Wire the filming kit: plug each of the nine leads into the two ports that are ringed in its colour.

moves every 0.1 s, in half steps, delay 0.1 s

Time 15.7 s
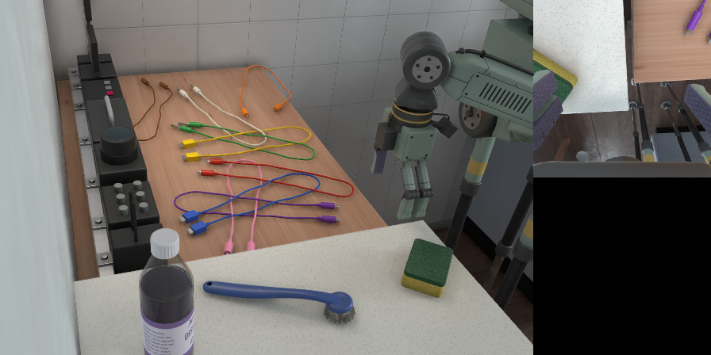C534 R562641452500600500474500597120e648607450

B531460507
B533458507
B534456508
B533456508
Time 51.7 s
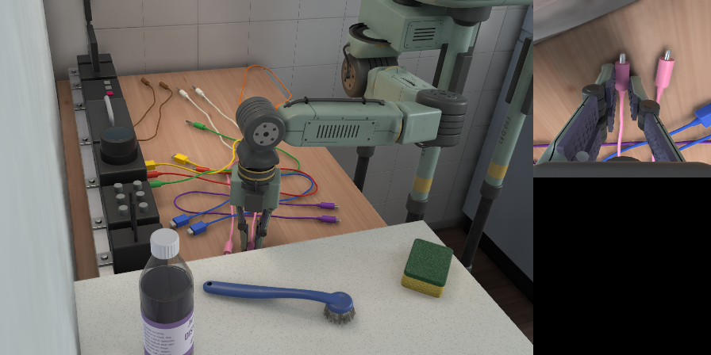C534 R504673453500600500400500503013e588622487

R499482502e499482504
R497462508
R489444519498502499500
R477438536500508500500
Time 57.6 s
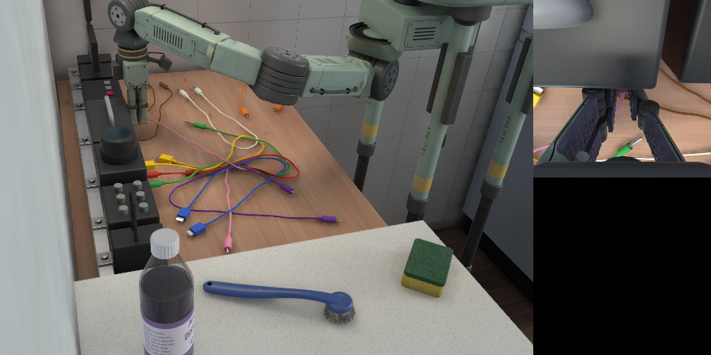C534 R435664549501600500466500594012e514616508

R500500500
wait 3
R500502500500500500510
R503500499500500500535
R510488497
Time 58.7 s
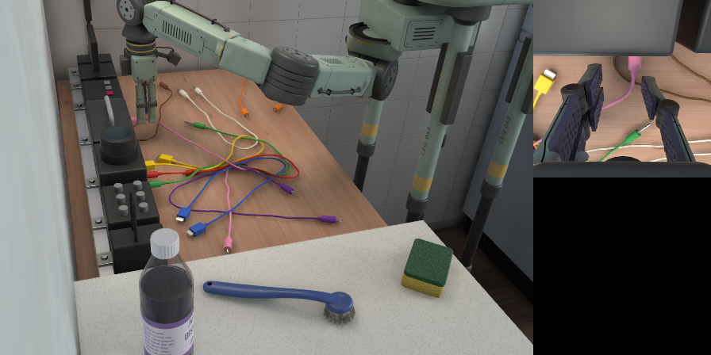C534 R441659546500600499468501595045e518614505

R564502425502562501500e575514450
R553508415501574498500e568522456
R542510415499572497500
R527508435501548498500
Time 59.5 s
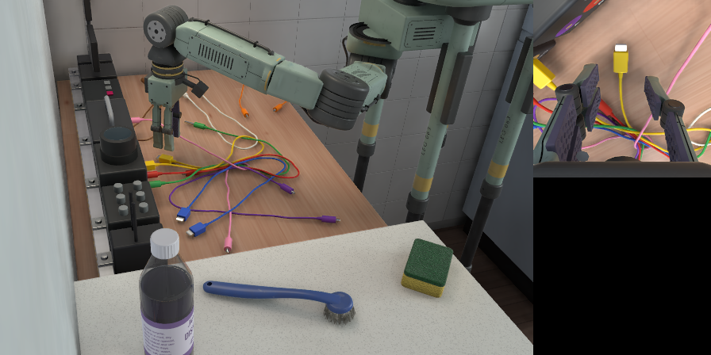C534 R457661522500600500529500596048e541618492

R500500500
R501502498500500500484
R501514498500502500500
R501530498
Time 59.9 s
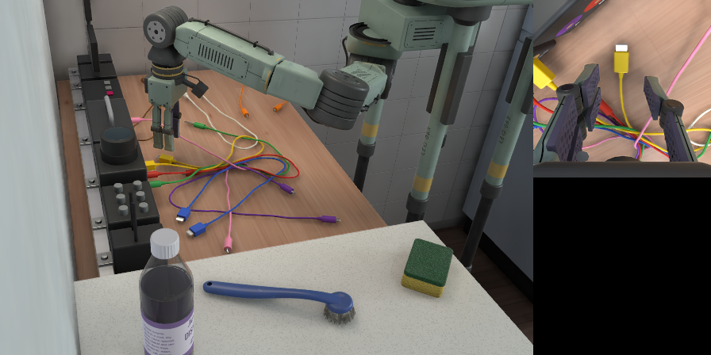C534 R457661522500600500529500596044e541618492

R501546498498502499500
R503552499500504500500
R503542499e504518495
R501528498
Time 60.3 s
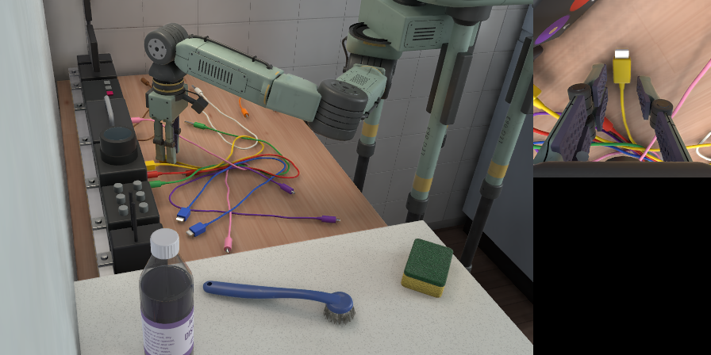C534 R458671522500600500532500595032e541623490

R500512500
R500504500
hold
R500500500500500500469
hold
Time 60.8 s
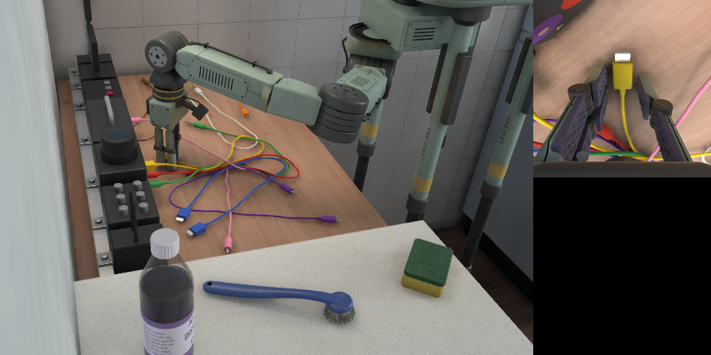C534 R458673521500600500532500595032e542624490

hold
hold
hold
hold
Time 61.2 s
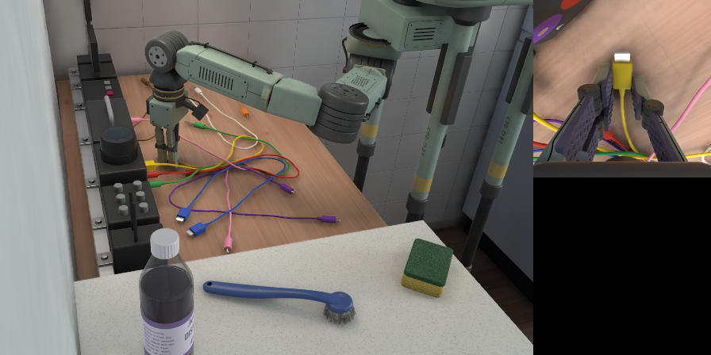C534 R458673521500600500532500595018e542624490

hold
hold
hold
hold
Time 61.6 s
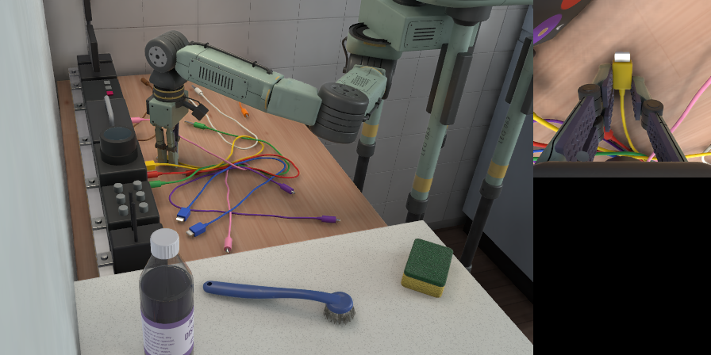C534 R458673521500600500532500595018e542624490

R499482502
R496464505500498500500
R488444521498490499500
R482438540499478497500e469456523
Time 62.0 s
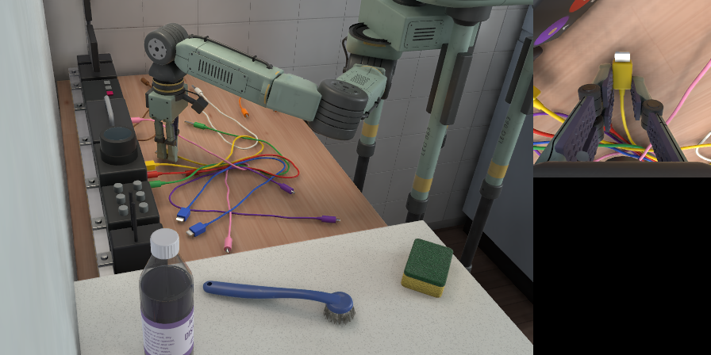C534 R457668522500600500530500595018e541622490

R469450563500466500500e453454532
R461470582500458500500
R456488590500454500500
R454496596500452500500e433482546
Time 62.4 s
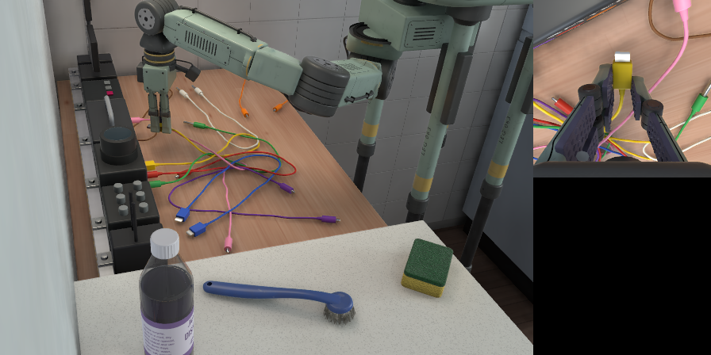C534 R450659536501600499505501600018e532614497

R454500596501452503500e436482550
R454502594501454503500e437486552
R454510588499466502500e439494553
R457518574500480500500e444502550
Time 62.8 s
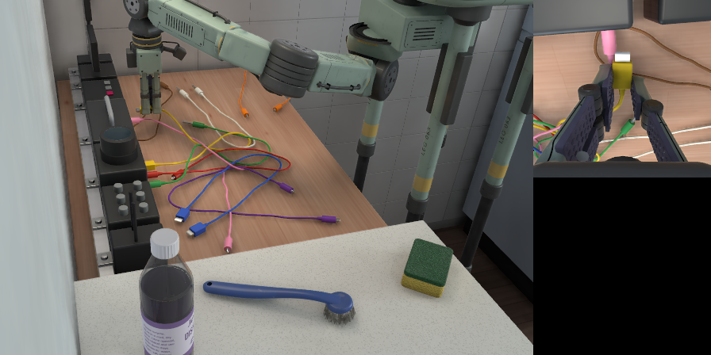C534 R441659556501600500472501596018e517611507

R466524548
R478522522
R490514505
hold
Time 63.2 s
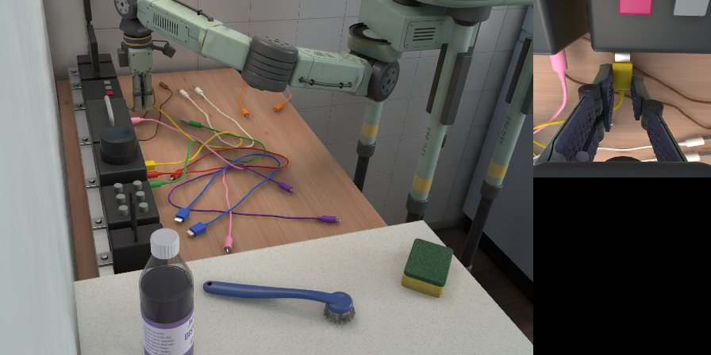C534 R434663565501600499466501594018e508612515

R500500500
hold
hold
R496498499
R491498497
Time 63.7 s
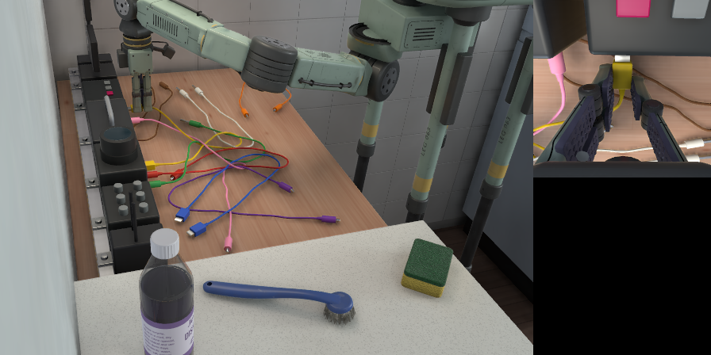C534 R434664565501600500466500594018e508613515

R489498496
R489500496
R491500497
R491500497501498503500
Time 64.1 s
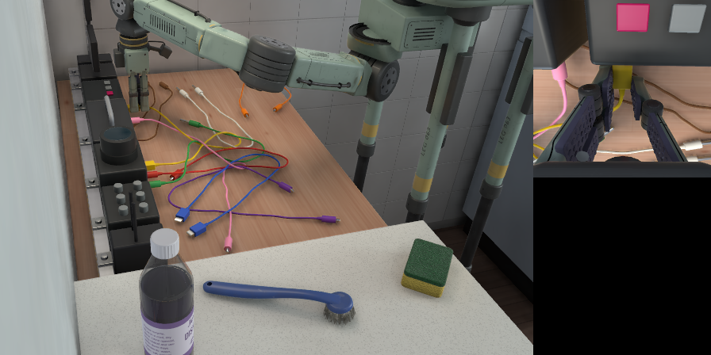C534 R432664565501600500467501594018e507613516

R487500495
R486500493499500504500
R484500492
R482500491498500506500
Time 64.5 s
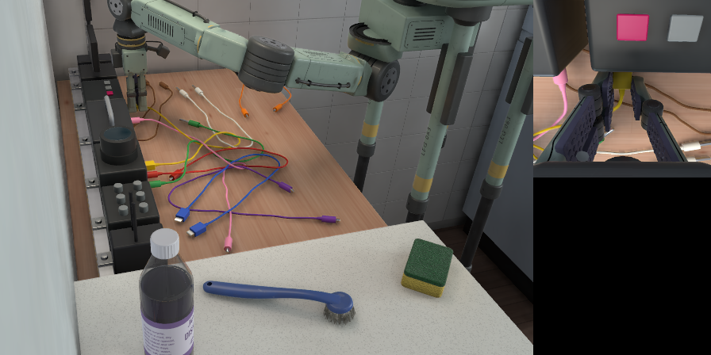C534 R431664564501600500466500594018e507614517

R480500491497498508500
R481500489497498508500
R477500488
R472500484497500509500
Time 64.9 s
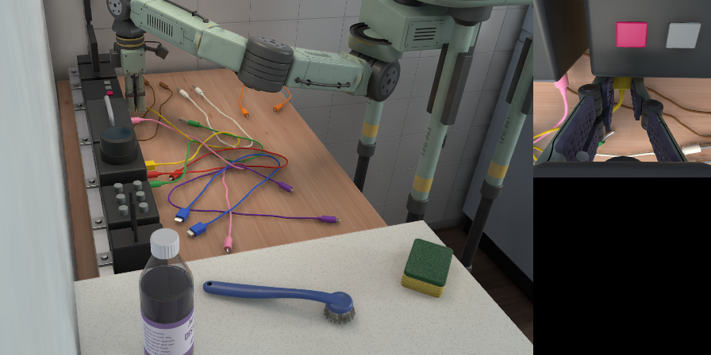C534 R430664564500600500466500594018e506614517

R468500482
R498504499500500500500
hold
hold
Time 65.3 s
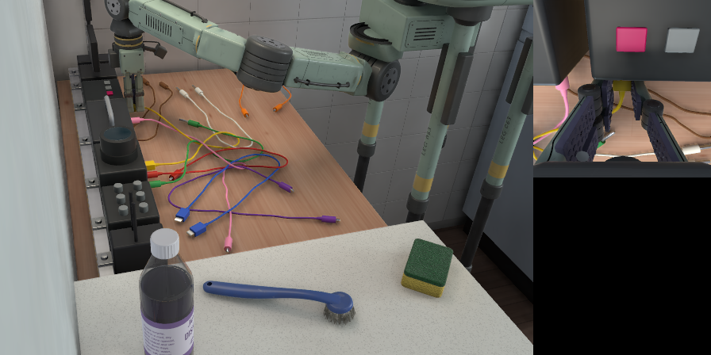C534 R430664564501600500466501594018e506614517

hold
hold
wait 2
R502504501
R504504501
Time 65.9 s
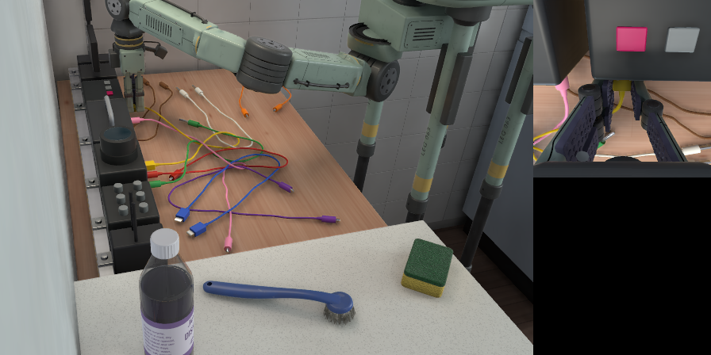C534 R430664564500600500466501594018e506614517

hold
hold
R502504501501500498510
R503502499501500496508
R511490498
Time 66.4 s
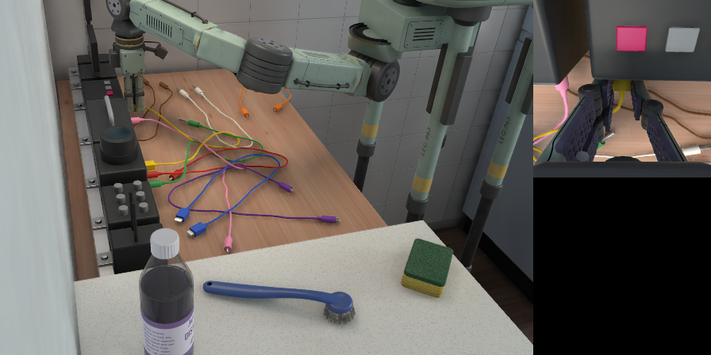C534 R430664564500600499466501594018e506614517

R527474495502500501524
R554472485e542478464
R579480473500502500500e562478450
R597490466501506498500e576486440
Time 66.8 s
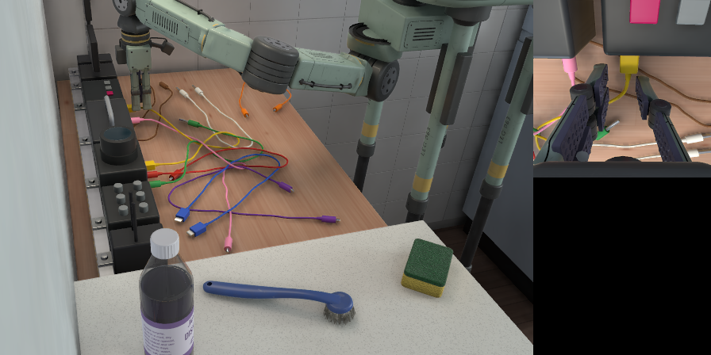C534 R436660562500600500466500594032e510612513

R600498463501508498500
R601502461501508498500
R602504462501510498500
R602504462501512498500e591504453
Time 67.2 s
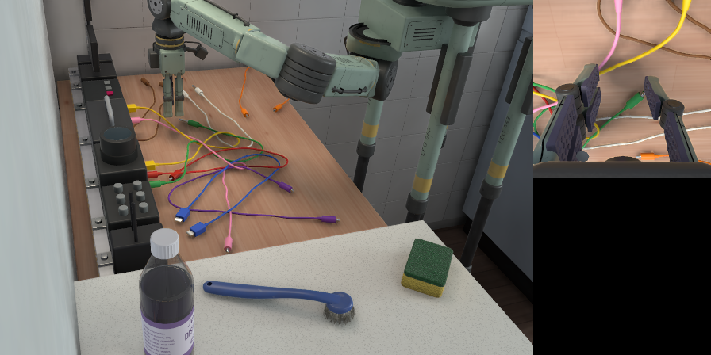C534 R454659556500600500470500595047e528611500

R603502460499512497500
R603502460499510497500
R602504462501510498500
R601504461501510498500
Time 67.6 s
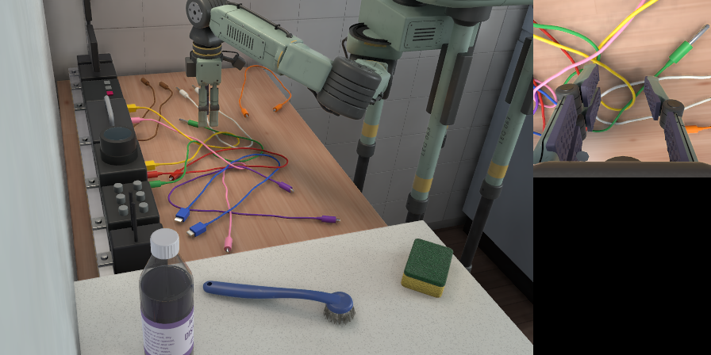C534 R475659548500600500478500597047e547612491

R591502464501508498500e596518481
R569502473
R546500482501504498500
R524502492
